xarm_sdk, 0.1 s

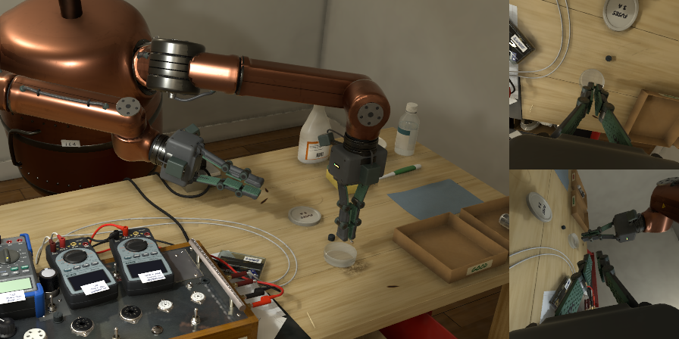R 437 551 932, 7 98 -18, 1 18 98, 14. L 427 748 869, -1 -1 -100, -69 72 0, 5. Camera 1719 836 1659, -86 -19 -47, -25 97 7
right.set_servo_cartesian([436.8, 550.6, 931.6, 100.3, 0.0, 176.0])
right.set_gripper_position(86)
left.set_servo_cartesian([427.1, 748.1, 869.3, -180.0, -0.4, -136.4])
left.set_gripper_position(29)

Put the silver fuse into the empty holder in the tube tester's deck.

right.set_servo_cartesian([437.1, 550.6, 931.6, 100.3, 0.0, 176.0])
left.set_servo_cartesian([426.2, 738.9, 876.5, -179.0, -0.6, -140.4])
left.set_gripper_position(0)
